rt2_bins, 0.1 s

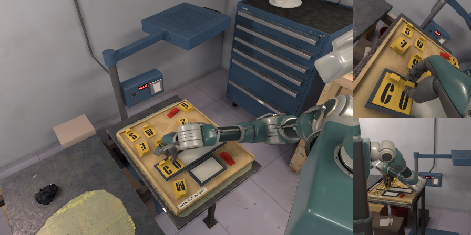R 509 -161 44, 1 3 -100, 86 -50 -1, 13, tips 14 31 125, 25 57 126, 7 60 125, -10 43 56, -22 42 51. Camera 172 328 808, 38 -62 -69, -87 -50 -4

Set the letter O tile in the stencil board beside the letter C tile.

0 128 128 133 127 128 131 170 128 127 128 128 131 128 128 130 128 128 127 130 128 128 129
